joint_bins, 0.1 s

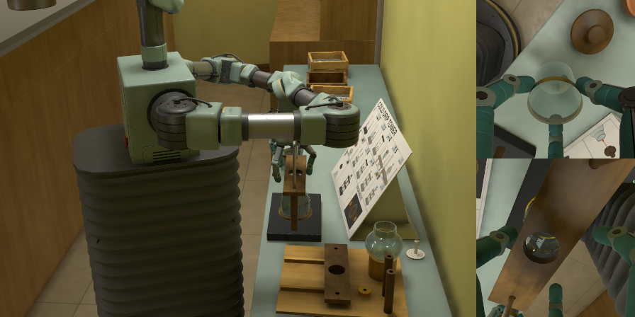R joints 89 21 -91 123 -127 109 87, 369 -41 163, 0 -1 -100, -94 35 0, 94, tips 0 -56 147, 47 27 147, -47 28 147. L joints 70 48 -79 109 -140 110 78, 461 240 78, 0 0 -100, 60 80 0, 53, tips 0 34 146, 30 -17 146, -30 -17 146. Torso joints 326. Base. Camera -118 -1537 933, 20 88 -42, 97 -24 -4

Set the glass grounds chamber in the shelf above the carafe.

134 129 132 127 134 131 125 168 128 128 128 128 128 128 128 128 128 132 128 128 131 129 132 128 68 128 128 128 128 128 128 128 128 128 128 128 128 128
